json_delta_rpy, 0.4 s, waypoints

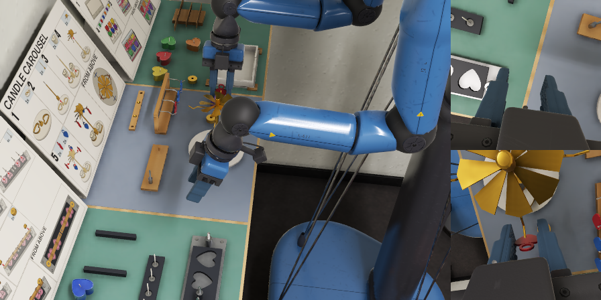R 421 -75 950, 1 25 -97, 100 0 1, 28. L 436 246 952, 38 2 -92, 8 -100 1, 40. Base. Camera 296 1131 1954, 6 -71 -70, -99 -12 3

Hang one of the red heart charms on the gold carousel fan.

{"right": {"position": {"x": 0.0, "y": 3.1, "z": -0.2}, "rotation": {"roll": 0.0, "pitch": 0.5, "yaw": 0.0}, "grip": 0.27}, "left": {"position": {"x": 0.2, "y": -0.2, "z": 0.3}, "rotation": {"roll": 0.2, "pitch": 0.1, "yaw": 0.1}}, "base": {"forward": -0.1, "left": 0.1, "turn_left": 0.0}}
